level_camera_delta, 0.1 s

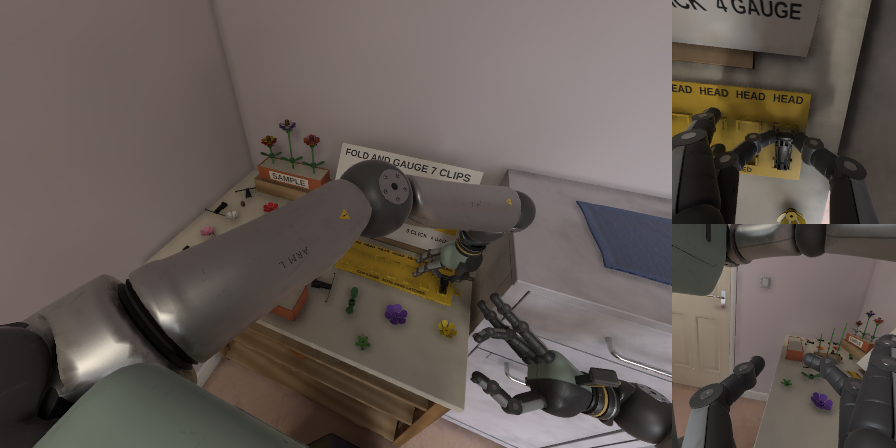R 240 461 155, -95 -10 29, 31 -21 93, 43, tips 0 -31 145, 23 100 131, 0 30 146, -23 100 131. L 299 605 416, -1 99 14, 92 6 -38, 16, tips 0 18 144, 23 -77 145, 0 -15 146, -23 -77 145. Base. Head 23 44. Camera 1417, 0 70 72, 100 0 0

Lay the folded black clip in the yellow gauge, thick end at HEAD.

R500500500500500500501t500500500i500502498m500500500r500502498 L499504497500500500485t500492497i500501500m500513495r500501500 B500500500
